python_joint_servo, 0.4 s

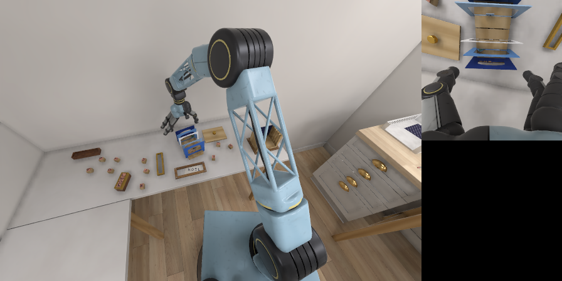R joints -23 41 13 88 -10 52 -79, 691 392 140, 0 0 -100, -47 88 0, 142, tips 0 -84 176, 30 125 157, 0 81 178, -30 125 157. Torso joints 560. Camera 16 206 826, 63 2 -78, 3 -100 0
arm.servo_j([-0.408, 0.715, 0.219, 1.544, -0.182, 0.901, -1.374])
arm.gripper.move(0.142)
arm.move_thumb(0.000, -0.084, 0.176)
arm.move_index(0.030, 0.125, 0.157)
arm.move_middle(0.000, 0.081, 0.178)
arm.move_ring(-0.030, 0.125, 0.157)
torso.move(0.560)

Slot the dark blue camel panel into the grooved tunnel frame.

arm.servo_j([-0.412, 0.738, 0.216, 1.555, -0.189, 0.867, -1.366])
arm.gripper.move(0.138)
arm.move_thumb(0.000, -0.082, 0.177)
arm.move_index(0.030, 0.123, 0.159)
arm.move_middle(0.000, 0.079, 0.178)
arm.move_ring(-0.030, 0.123, 0.159)
